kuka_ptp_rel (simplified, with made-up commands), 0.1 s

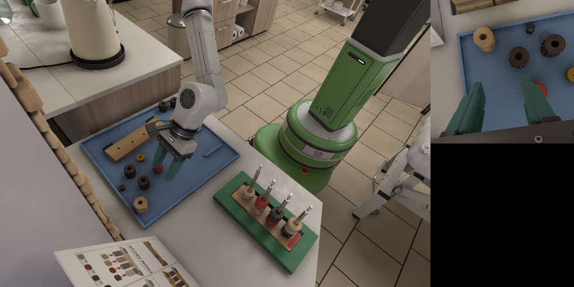R joints 29 84 -130 101 35 -46 -90, 905 140 802, 48 14 -87, 27 -96 -1, 48. Torso joints 432. Base. Camera 1004 497 1366, -38 -52 -77, -88 47 11

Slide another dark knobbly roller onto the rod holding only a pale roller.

PTP_REL {A1 -0.18, A2 -0.87, A3 1.08, A4 -2.91, A5 1.80, A6 1.09, A7 -3.57}
